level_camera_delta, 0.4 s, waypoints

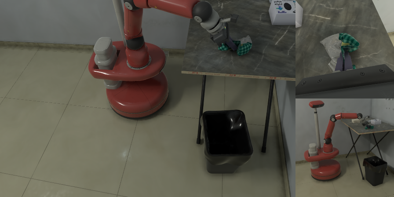R 287 720 803, 64 76 -11, -17 0 -99, 2. Camera 1487, -10 79 61, 99 12 0

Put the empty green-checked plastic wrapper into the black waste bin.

R510433498501501500501
